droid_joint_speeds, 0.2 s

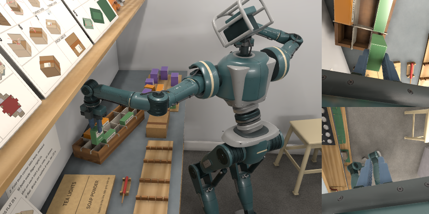R joints 99 64 -74 119 -75 109 73, 369 -274 250, 1 -1 -100, -27 -96 1, 15. L joints 86 120 -79 75 -90 97 86, 112 732 171, 0 0 -100, -76 -65 0, 29. Torso joints 333. Base. Camera -1084 934 943, 80 -35 -49, -42 -91 -3

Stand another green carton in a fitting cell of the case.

[0.00, 0.00, 0.00, 0.00, 0.00, 0.00, 0.00, 0.87, 0.03, 0.02, -0.17, 0.01, 0.03, -0.14, -0.01, 0.82, 0.000, 0.000, 0.000, 0.00]
